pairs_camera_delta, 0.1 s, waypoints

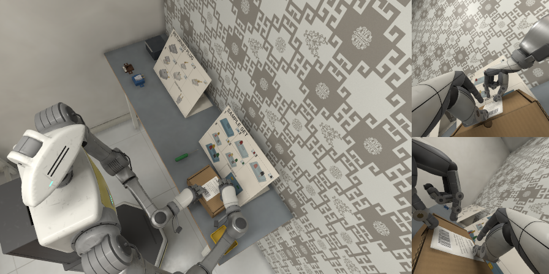R 69 230 1341, -20 -25 95, -9 -96 -27, 4, tips 16 37 134, 17 66 136, 6 47 80, -11 44 72. L -18 266 1303, 56 -5 82, -50 78 39, 8, tips 16 -33 134, 17 -68 136, 7 -47 80, -11 -44 71. Base. Camera 1386, 8 -47 -88

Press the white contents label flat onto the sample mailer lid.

R: position x=+1 y=+4 z=+9 rotation rx=-0.8 ry=+0.4 rz=-0.5 grip=+31 thumb thumb_x=-5 thumb_y=-31 thumb_z=+2 index index_x=+0 index_y=+0 index_z=+0 middle middle_x=+0 middle_y=+0 middle_z=+0 ring ring_x=+0 ring_y=+0 ring_z=+0 | L: position x=-2 y=+2 z=-1 rotation rx=+0.0 ry=-0.1 rz=+0.0 grip=+1 thumb thumb_x=+0 thumb_y=+0 thumb_z=+0 index index_x=+0 index_y=-1 index_z=-1 middle middle_x=+0 middle_y=+0 middle_z=+0 ring ring_x=+0 ring_y=+1 ring_z=-1 | base forward=+0 left=+0 turn_left=+0.0
